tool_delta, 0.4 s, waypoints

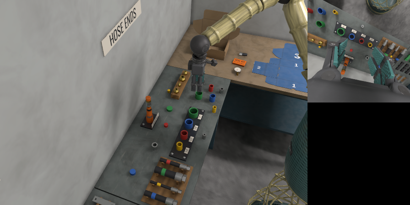R 180 978 1063, 3 100 0, -26 0 -97, 66. Base. Camera 1388, -3 72 69, 100 4 0

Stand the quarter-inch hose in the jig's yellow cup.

R479573561499505504468 B500500500
